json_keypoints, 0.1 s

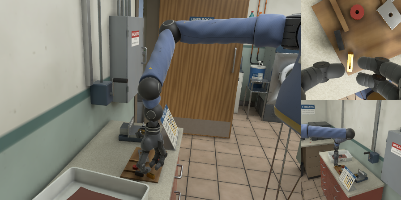R 644 -163 48, 0 0 -100, -66 -75 0, 19, tips 0 -21 158, 15 20 160, -15 20 160. Camera 676 745 650, -2 -95 -30, -100 1 3
{"arm": {"points": [643.5, -163.0, 168.2, 656.5, -148.4, 48.2, 631.0, -177.7, 48.1], "thumb": [0.0, -21.3, 158.2], "index": [15.2, 20.0, 160.2], "middle": [-15.2, 20.3, 160.4]}}

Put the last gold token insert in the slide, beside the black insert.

{"arm": {"points": [642.8, -163.0, 154.7, 656.0, -148.3, 34.7, 630.4, -177.7, 34.7], "thumb": [0.0, -21.2, 158.2], "index": [15.2, 20.1, 160.2], "middle": [-15.2, 20.4, 160.3]}}
